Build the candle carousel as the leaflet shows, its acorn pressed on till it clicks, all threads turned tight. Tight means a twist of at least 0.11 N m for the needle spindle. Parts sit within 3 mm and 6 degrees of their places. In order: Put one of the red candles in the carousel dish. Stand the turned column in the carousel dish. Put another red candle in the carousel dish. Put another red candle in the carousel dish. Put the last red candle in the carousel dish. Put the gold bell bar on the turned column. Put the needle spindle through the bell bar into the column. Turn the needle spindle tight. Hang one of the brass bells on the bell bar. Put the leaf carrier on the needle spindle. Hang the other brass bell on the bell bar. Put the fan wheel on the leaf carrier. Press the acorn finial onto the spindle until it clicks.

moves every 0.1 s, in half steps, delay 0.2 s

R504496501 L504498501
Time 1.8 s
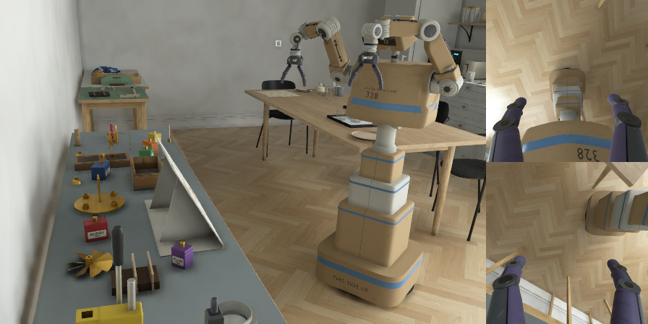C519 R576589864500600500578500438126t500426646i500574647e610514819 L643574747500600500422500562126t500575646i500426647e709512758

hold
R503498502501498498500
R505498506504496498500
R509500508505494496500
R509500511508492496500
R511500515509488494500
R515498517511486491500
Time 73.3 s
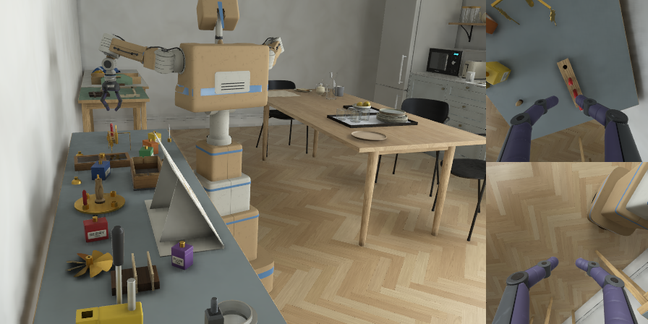C519 R510633928500600500441500420026t500478646i500521646e550542899 L330626830500600500400500505026t500522646i500479647e347540782

L496544499500474500500
L496556501500464500500
L496560501502464501500
L496554499501468502500
L496540499499476502500
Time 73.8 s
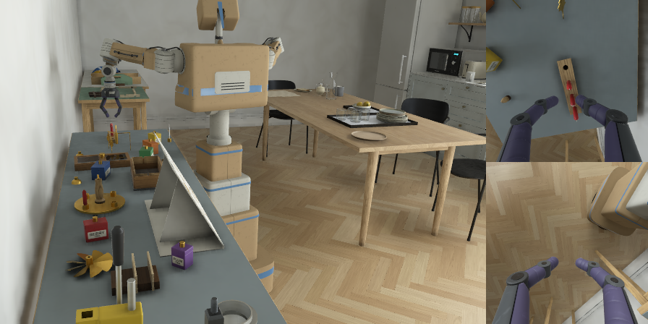C519 R510633928500600500441500420026t500478646i500521646e551542899 L329638831500600500402500482026t500522646i500479647e347549784

L498524499500486500500
L500510500
L501502498502498501500
hold
hold
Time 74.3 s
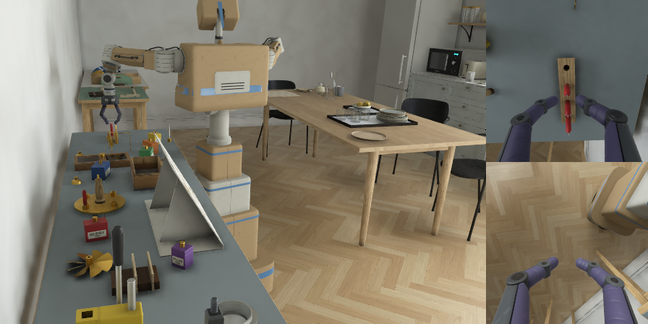C519 R510633928500600500441500420026t500478646i500521646e551542899 L328645831500600500405500470026t500522646i500479647e348553786

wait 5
L501496496
hold
hold
hold
L501510496
L501522498
L501530498
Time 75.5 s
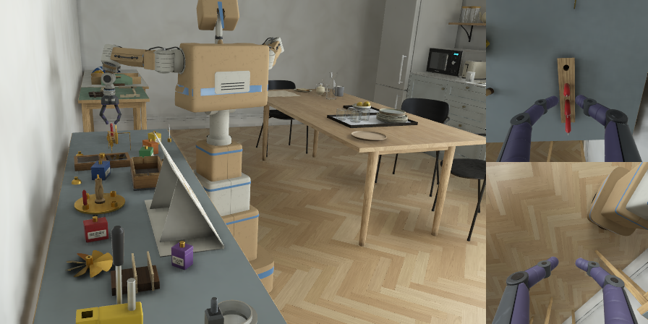C519 R510632928500600500441500420026t500478646i500521646e551542899 L327646831500600500405500470026t500522646i500479647e347554785

L502532499
L502530499
L502522499
L501510496
hold
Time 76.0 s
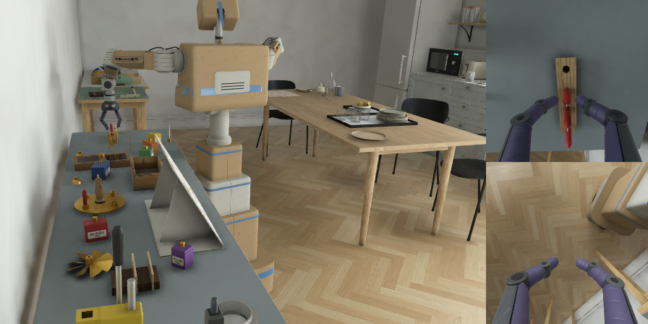C519 R510633928500600500441500420026t500478646i500521646e551542899 L327654831500600500405500470026t500522646i500479647e348559787

hold
Lt500495500i500506500
hold
Lt500495500i500506500
Lt500495500i500506500
Lt500495500i500506500
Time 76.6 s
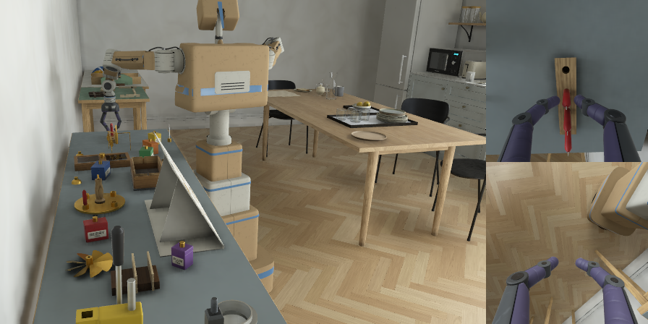C519 R510633928500600500441500420026t500478646i500521646e551542899 L327654831500600500405500470019t500518646i500482647e348559787

Lt500495500i500506500
Lt500499500i500502499
Lt500494497i500511495
Lt500487494i500520490
Lt500483491i500526486
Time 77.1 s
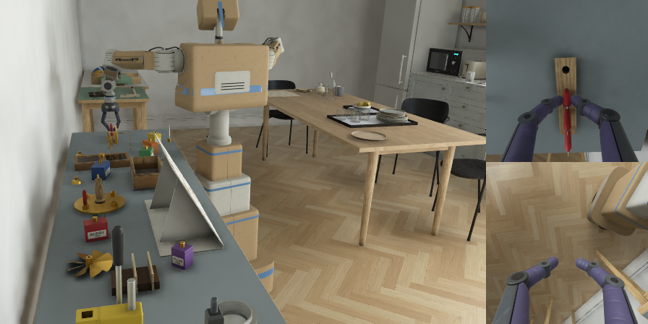C519 R510633928500600500441500420026t500478646i500521646e551542899 L327654831500600500405500470010t500514647i500487648e348559787

Lt500484492i500525487
hold
hold
L502482499
L503466497
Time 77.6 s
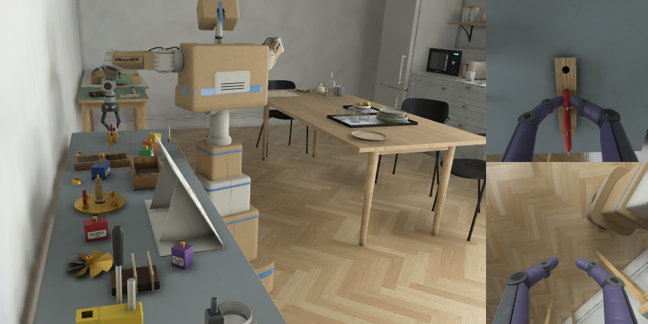C519 R510633928500600500441500420026t500478646i500521646e551542899 L327654831500600500405500470006t500512645i500489646e348559787

L500452494
L497442487500496500500
L492432469500482500500
L485426446498466499500
L477426430499454498500e483456440
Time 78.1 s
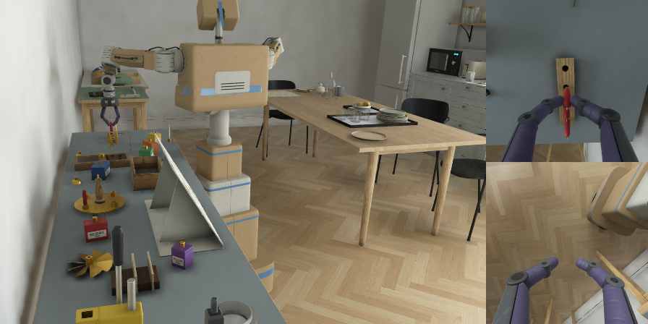C519 R510633928500600500441500420026t500478646i500521646e551542899 L327646831500600500405500469006t500512645i500489646e347554784

L474434425501450498500e489452441
L477450430498456499500e493460447
L481462437498466499500e495478455
L488476453498478499500e497490470
L492486467498486499500
